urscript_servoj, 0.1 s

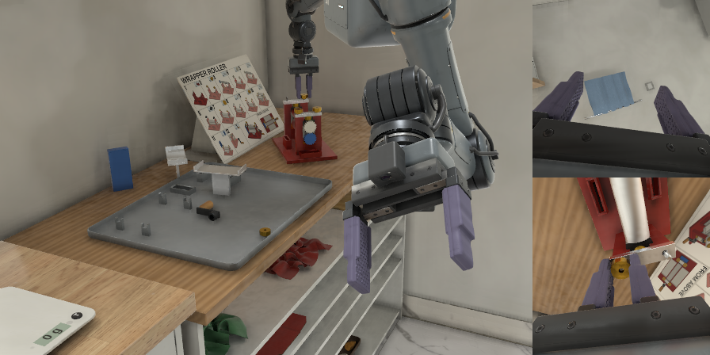R joints 119 114 -133 46 -71 2 116, 29 -818 1013, 0 1 -100, 100 0 0, 24. L joints -20 0 66 134 0 -70 -10, 161 703 1208, 19 82 -54, -77 47 44, 94. Torso joints 626. Base. Camera 331 1212 1499, -8 -93 -35, -99 10 -4
servoj([2.0797, 1.9982, -2.3127, 0.8024, -1.2416, 0.0376, 2.0302]) # right
rq_move(190) # right
servoj([-0.3488, -0.0021, 1.1543, 2.3392, -0.0038, -1.2227, -0.1669]) # left
rq_move(0) # left
set_torso([0.626])
set_base([0.000, 0.000, 0.0000])

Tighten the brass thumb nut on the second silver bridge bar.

servoj([2.0792, 1.9974, -2.3142, 0.8030, -1.2385, 0.0377, 2.0275]) # right
rq_move(149) # right
servoj([-0.3476, -0.0026, 1.1561, 2.3393, -0.0059, -1.2228, -0.1672]) # left
set_base([0.000, 0.000, -0.0001])
